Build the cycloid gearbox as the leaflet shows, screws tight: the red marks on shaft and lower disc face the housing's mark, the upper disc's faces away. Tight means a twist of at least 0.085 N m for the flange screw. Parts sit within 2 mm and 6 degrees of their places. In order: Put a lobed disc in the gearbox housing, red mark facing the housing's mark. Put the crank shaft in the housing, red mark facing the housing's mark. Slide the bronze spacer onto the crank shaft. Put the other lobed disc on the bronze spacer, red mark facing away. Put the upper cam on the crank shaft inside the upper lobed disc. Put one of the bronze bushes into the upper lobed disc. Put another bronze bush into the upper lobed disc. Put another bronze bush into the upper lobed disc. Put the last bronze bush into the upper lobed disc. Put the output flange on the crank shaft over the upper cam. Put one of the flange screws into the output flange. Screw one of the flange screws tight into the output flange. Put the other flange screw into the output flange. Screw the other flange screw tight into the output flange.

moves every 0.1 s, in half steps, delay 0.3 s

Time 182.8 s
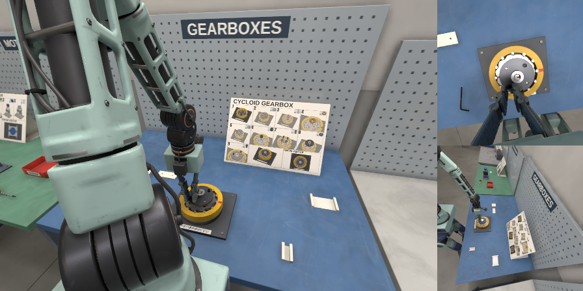C533 R471621368500600501598501481014e455475327

R494500502499592498500
R492500503500614500500
R493500505501616502500
R495500506500614500500
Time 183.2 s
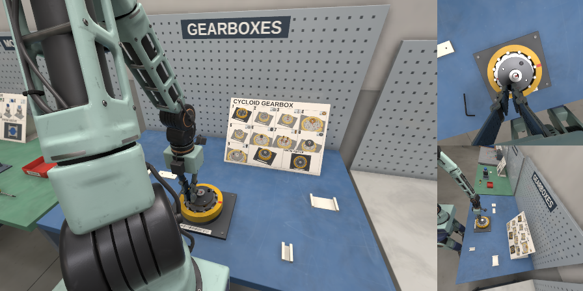C533 R471621368500600500591500458009e454475327

R496500508500618500500e449518504
R497500507502616499500
R499500506502598499510
R498500501500518500506
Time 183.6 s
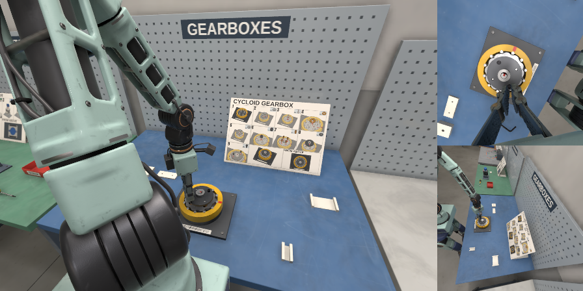C533 R470621369500600500526500403008e445477328

R499500496500432500500
R503502493500392500500
R503500493500384500500
R503500493500382500500e541486495
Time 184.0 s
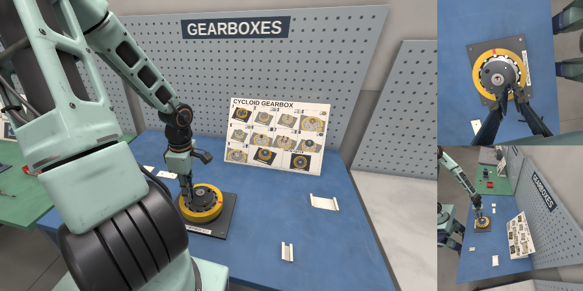C533 R469621370500600500481500402014e438480328

R505500494500384500500
R507500495500386500500
R506498498500400500486
R500498500500482500500
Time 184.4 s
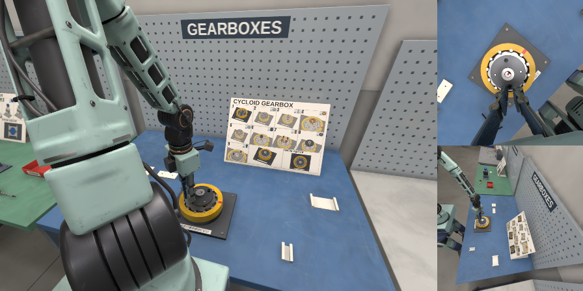C533 R470621368500600500561500420014e448476327

R496500501500568500500
R492502503500608500500e456512504
R493500505500616500500e452514505
R495500506500618500500e455516505
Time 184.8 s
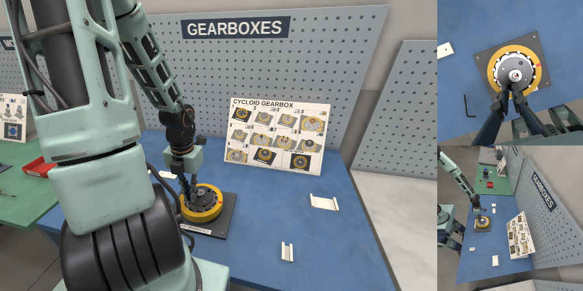C533 R471621368500600501590500457009e454475327

R496500508501618502500e456516504
R497500507501616502500
R499500506500600500510
R498500501502518499505
